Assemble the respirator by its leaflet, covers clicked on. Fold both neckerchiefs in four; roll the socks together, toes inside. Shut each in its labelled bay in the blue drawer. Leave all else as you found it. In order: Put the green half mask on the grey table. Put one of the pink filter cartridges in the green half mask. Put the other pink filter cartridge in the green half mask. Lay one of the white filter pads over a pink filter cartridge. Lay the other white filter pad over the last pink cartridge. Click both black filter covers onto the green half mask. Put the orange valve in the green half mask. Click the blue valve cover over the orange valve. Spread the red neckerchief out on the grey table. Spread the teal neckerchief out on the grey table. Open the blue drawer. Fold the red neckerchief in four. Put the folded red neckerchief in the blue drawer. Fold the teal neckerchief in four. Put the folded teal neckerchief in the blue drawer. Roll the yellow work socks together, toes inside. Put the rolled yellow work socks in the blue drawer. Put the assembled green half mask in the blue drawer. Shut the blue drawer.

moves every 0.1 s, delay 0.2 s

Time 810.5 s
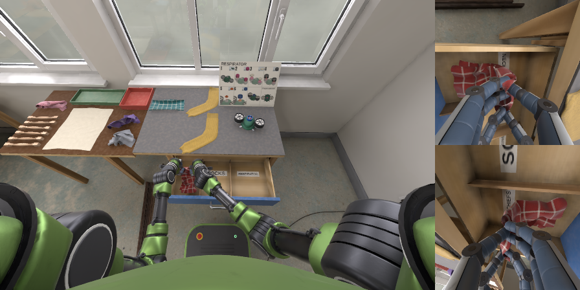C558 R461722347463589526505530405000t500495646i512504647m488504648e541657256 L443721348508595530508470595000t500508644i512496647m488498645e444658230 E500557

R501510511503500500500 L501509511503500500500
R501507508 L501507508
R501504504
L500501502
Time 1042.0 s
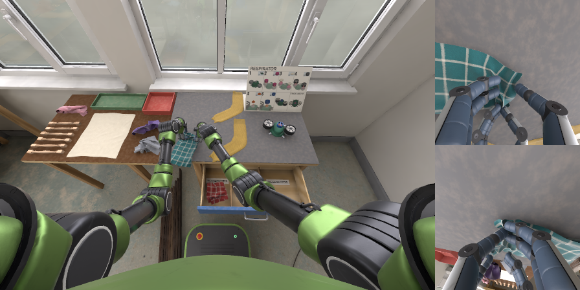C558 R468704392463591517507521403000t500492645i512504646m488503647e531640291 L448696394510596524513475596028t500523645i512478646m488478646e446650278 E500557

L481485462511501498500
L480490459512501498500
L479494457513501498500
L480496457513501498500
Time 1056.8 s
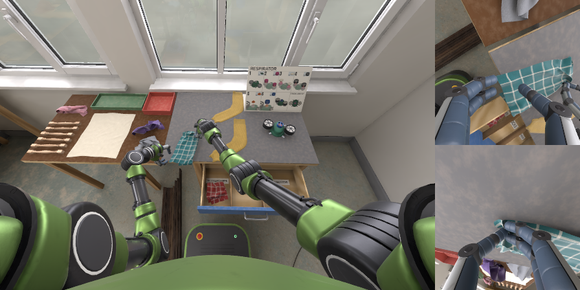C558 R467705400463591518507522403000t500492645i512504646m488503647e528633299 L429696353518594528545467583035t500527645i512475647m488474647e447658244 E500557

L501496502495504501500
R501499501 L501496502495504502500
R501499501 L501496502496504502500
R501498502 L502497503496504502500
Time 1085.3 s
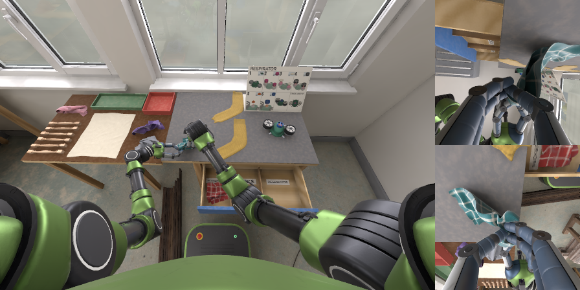C558 R464680364472596501507503400000t500492645i512504646m488505647e531647279 L448691357594533510490499599000t500504645i512502646m488497647e438655260 E500557

L494498498
hold
hold
L500499499
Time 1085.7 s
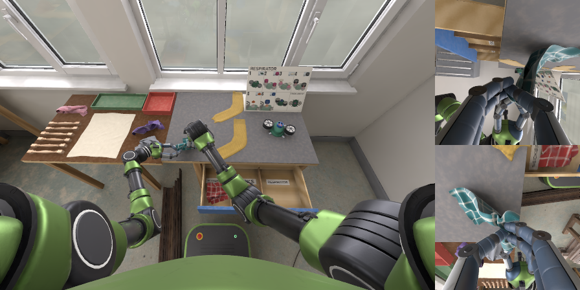C558 R463680364472596501507503400000t500492645i512504646m488505647e531647279 L445690357594533510490499599000t500504645i512502646m488497647e437655261 E500557

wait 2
R501496501501500501500 L501496501501501502500
R501493502 L501493502501502503500
R502490504501500502500 L502489505502503505500
R503489505501500502500 L502486506502504505500
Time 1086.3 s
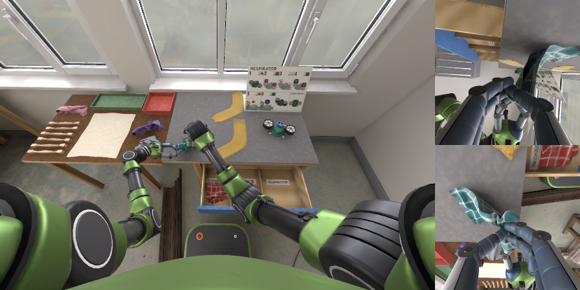C558 R463679364472596502507504400000t500492645i512504646m488505647e532647279 L445689358593535509491498600000t500504645i512502646m488497647e437655261 E500557

R503487506501500502500 L502484508503504506500
R502486507501501502500 L502483508503504507500
R502486507501501502500 L503483508503504507500m500523487
R502486507501501502500 L503483508503505507500
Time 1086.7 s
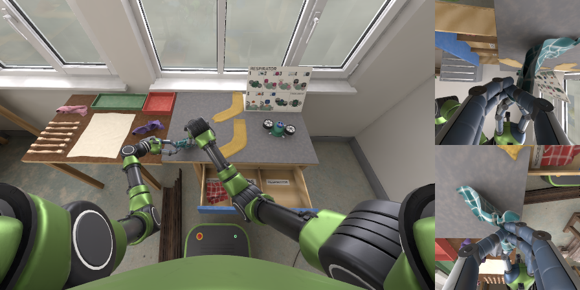C558 R464675367470595503507505400000t500492645i512504646m488505647e531646280 L445685360591540506496495600000t500504645i512502646m488497647e436655263 E500557

R503486506502500502500 L503483509503505507500
R503486507502500502500 L502482509503505507500
R503486507502500502500 L503482509503505507500
R503486507501501503500 L503483508503504507500
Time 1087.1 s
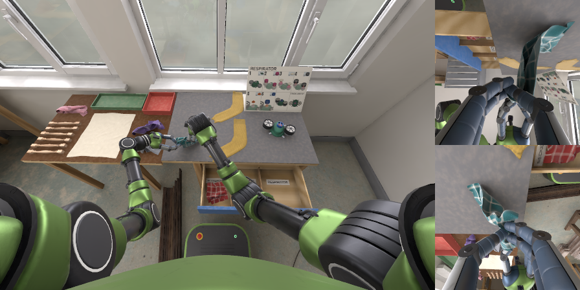C558 R464671369468595504506507400000t500492645i512504646m488505647e531645282 L446680363588548502502492600000t500504645i512502646m488497647e436654267 E500557

R502486507501501503500 L503483509503504507500
R502486507 L503483508503505507500
R502486507502500502500 L503482509503505507500
R503486506502500502500 L503482508503505507500
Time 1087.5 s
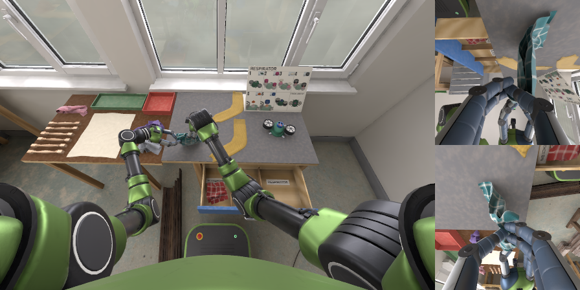C558 R465666372465593506505508400000t500492645i512504646m488505647e531644284 L447675366584555499508489599000t500504645i512502646m488497647e435652271 E500557

R503487506 L503484507503504506500
R503488505501501502500 L502486507503504506500
R502490504 L502488505502503505500
R501492503501500502500 L502491504
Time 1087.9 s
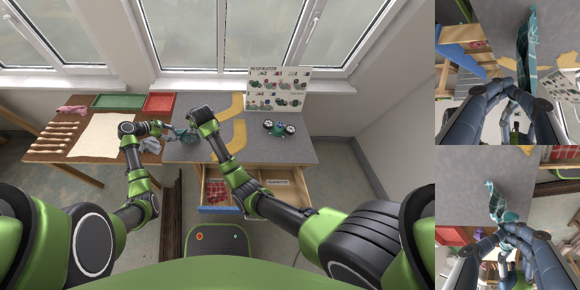C558 R465662374463593507505510401000t500492645i512504646m488505647e531643285 L447669369579561497514487598000t500504644i512502646m488497647e434651275 E500557

L502494502501501502500
R501497500
hold
hold
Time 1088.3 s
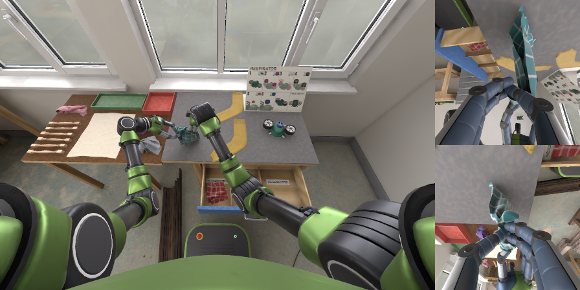C558 R465660375462592508505511401000t500492645i512504646m488505647e531643286 L447667370577564496516486598000t500504644i512502646m488497647e434650276 E500557

hold
hold
Rt500524487i500483491m500480489
Rt500511493i500495495m500493494
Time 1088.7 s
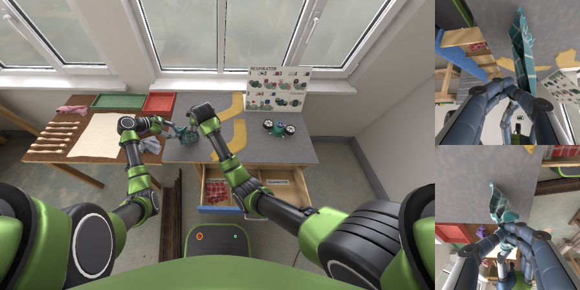C558 R465660376462592508505511401000t500492645i512504646m488505647e531643286 L447667371577564496516486598000t500504644i512502646m488497647e434650276 E500557

Rt500492500i500512500m500511499
Rt500482501i500520501m500519500
Rt500479502i500521502m500520501
Rt500487501i500513501m500513501
